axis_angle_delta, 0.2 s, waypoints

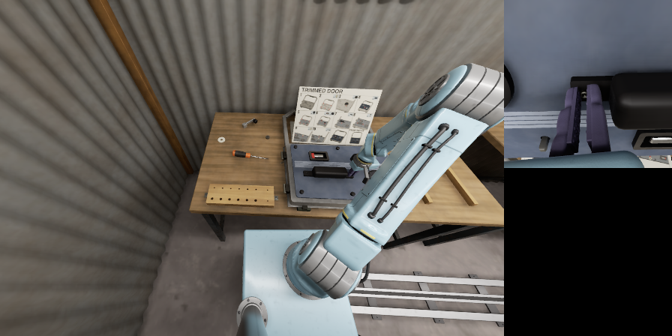R 431 -268 95, 0 1 -100, -15 99 1, 8. Base. Head 0 55. Camera 12 185 740, 57 0 -82, 0 -100 0

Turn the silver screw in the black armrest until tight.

position: 0.4 -0.1 0.0; rotation: -0.02 0.00 -1.00 29.0; gripper: 0.0
base: 0.0 0.0 0.0
